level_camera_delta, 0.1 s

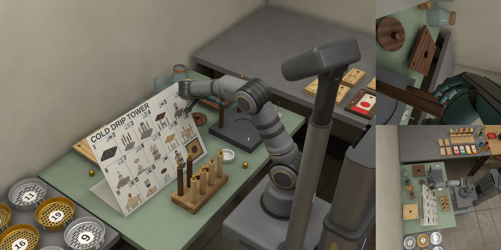R 119 1071 1462, 76 64 6, -8 0 100, 38, tips 12 14 104, 20 65 105, 3 65 105. Base. Camera 1237, 0 63 77, 100 1 0

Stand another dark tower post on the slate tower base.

R500499500500500500497t501501500i500498501m501499500 B500500500
